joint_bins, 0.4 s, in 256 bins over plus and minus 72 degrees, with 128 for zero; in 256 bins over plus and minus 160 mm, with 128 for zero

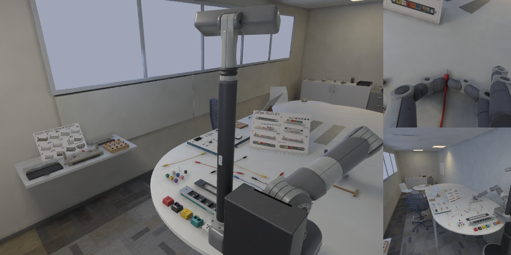R joints 22 67 35 79 11 -2 26, 893 89 13, 69 32 -65, 53 -84 14, 4, tips 0 -16 158, 30 109 170, 0 11 160, -30 117 164. Torso joints 974. Base. Camera -583 -226 798, 66 67 -35, 70 -71 -2

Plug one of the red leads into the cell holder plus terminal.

128 126 127 129 129 129 128 0 128 125 130 128 126 129 128 131 131 128 125 130 128 128 128 128
